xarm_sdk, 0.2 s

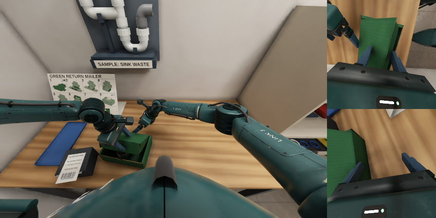R 505 153 59, 2 64 -77, 97 -19 -14, 109. L 348 171 146, 4 -21 -98, -98 18 -8, 54. Base. Head 0 45. Camera 109 0 586, 71 0 -71, 1 -100 0
right.set_servo_cartesian([505.1, 153.2, 59.3, -169.9, -38.5, 72.5])
right.set_gripper_position(844)
left.set_servo_cartesian([348.2, 170.8, 145.9, -175.0, -11.6, -101.6])
left.set_gripper_position(417)
base.move(0.0, 0.0, 0.0)
head.move(0.3, 45.0)

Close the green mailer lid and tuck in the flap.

right.set_servo_cartesian([504.0, 154.1, 58.3, -169.7, -38.4, 72.6])
right.set_gripper_position(850)
left.set_servo_cartesian([343.7, 173.1, 126.6, -167.2, -11.5, -102.6])
left.set_gripper_position(381)
base.move(0.0, -0.1, 0.0)
